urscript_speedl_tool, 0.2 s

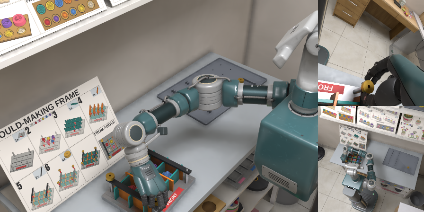R -15 941 766, 0 100 1, 57 1 -82, 22, tips 15 27 125, 24 65 126, 6 65 126, -10 41 66, -21 39 59. Base. Camera 1034, 0 61 79, 100 1 0

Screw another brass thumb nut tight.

speedl(in_tool([0.000, 0.000, 0.000, 0.00, 0.00, 0.00]), a=5)
rq_move(240)
set_thumb([0.014, 0.096, -0.043])
set_index([-0.006, -0.038, -0.018])
set_middle([-0.005, -0.033, -0.021])
set_ring([0.000, 0.000, -0.015])
set_little([-0.001, 0.000, -0.011])
set_base([0.000, 0.000, 0.00])
